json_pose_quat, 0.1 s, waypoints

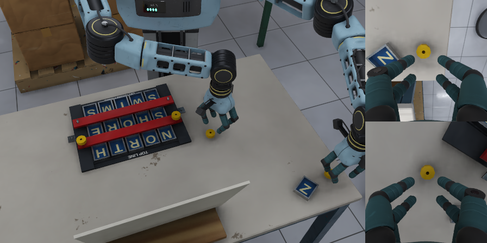R 388 143 53, 0 0 -100, -70 -72 0, 35, tips 18 -26 131, 19 26 131, -19 26 131, -19 -26 131. L 565 465 53, 0 0 -100, -28 96 0, 35, tips 19 26 131, 19 -26 131, -19 -26 131, -19 26 131. Base. Camera 1066 32 900, -63 1 -78, 2 100 0
{"right": {"position": [0.388, 0.143, 0.053], "rotation": [0.001, 0.927, -0.375, 0.002], "gripper": 0.035, "thumb": [0.018, -0.026, 0.131], "index": [0.019, 0.026, 0.131], "middle": [-0.019, 0.026, 0.131], "ring": [-0.019, -0.026, 0.131]}, "left": {"position": [0.565, 0.465, 0.053], "rotation": [0.000, -0.142, 0.990, 0.002], "gripper": 0.035, "thumb": [0.019, 0.026, 0.131], "index": [0.019, -0.026, 0.131], "middle": [-0.019, -0.026, 0.131], "ring": [-0.019, 0.026, 0.131]}, "base": [0.000, 0.000, 0.000]}

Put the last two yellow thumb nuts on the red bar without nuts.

{"right": {"position": [0.390, 0.141, 0.053], "rotation": [0.001, 0.926, -0.377, 0.002], "index": [0.019, 0.025, 0.131], "middle": [-0.019, 0.025, 0.131]}, "left": {"position": [0.566, 0.464, 0.055], "gripper": 0.036, "thumb": [0.019, 0.024, 0.130], "middle": [-0.019, -0.025, 0.130]}}
